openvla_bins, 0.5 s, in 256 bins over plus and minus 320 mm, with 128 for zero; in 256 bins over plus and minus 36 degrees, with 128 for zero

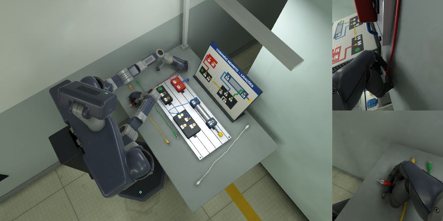R -230 -42 1530, -36 62 70, -62 -71 32, 1, tips 18 34 106, 19 57 107, 7 43 69, -10 40 61, -21 40 55. L 142 -331 1625, 63 -23 74, -64 -70 32, 1, tips 18 -34 106, 19 -58 108, 7 -43 69, -10 -40 61, -21 -39 56. Base. Camera 1382, -4 -38 -92

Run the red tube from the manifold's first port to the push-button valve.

128 128 128 128 128 128 0 128 128 128 128 128 128 128 128 126 128 128 127 128 128 127 128 128 128 128 128 128 0 128 128 128 128 128 128 128 128 126 128 128 126 128 128 127 128 128 128
